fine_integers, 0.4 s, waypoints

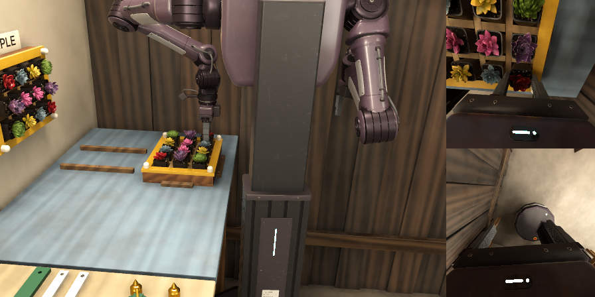R 277 -303 972, 0 0 -100, -93 -36 0, 110. L 328 184 879, -1 0 -100, 99 -11 -1, 45. Base. Camera -1025 164 1411, 92 -3 -40, -2 -100 2
27685,-30330,97240,25909,-17719,64,11000,32780,18351,87856,-23384,-20893,80,4521,0,0,0

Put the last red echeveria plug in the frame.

27681,-30372,97223,25963,-17678,22,11000,32717,18336,86516,-23496,-20811,46,4280,37,26,-7
